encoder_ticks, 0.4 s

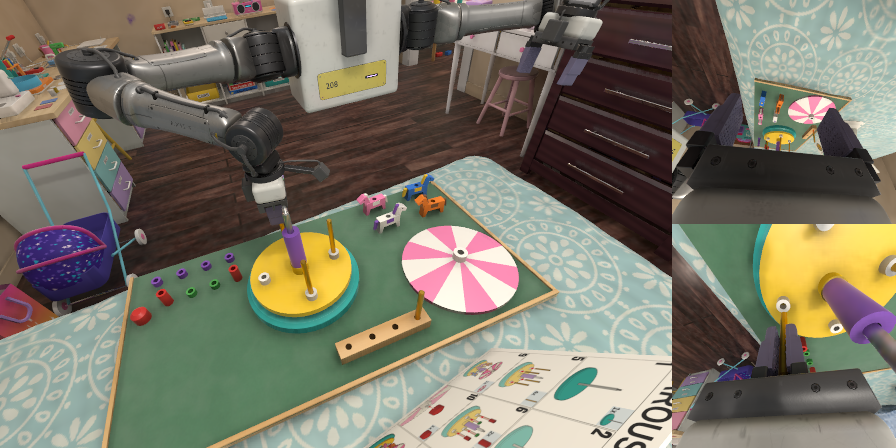R joints 110 64 -118 119 93 -77 152, 441 -324 149, -1 0 -100, 99 -16 -1, 9. L joints 87 70 -66 118 108 -98 -36, 419 321 290, 1 -24 -97, 100 4 0, 94. Torso joints 169. Base. Camera 926 -345 542, -70 20 -68, 36 93 -9
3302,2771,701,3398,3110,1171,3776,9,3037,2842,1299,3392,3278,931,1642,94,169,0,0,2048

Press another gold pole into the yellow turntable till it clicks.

3294,2759,703,3398,3107,1178,3788,0,3038,2842,1299,3392,3278,931,1642,94,169,0,0,2048
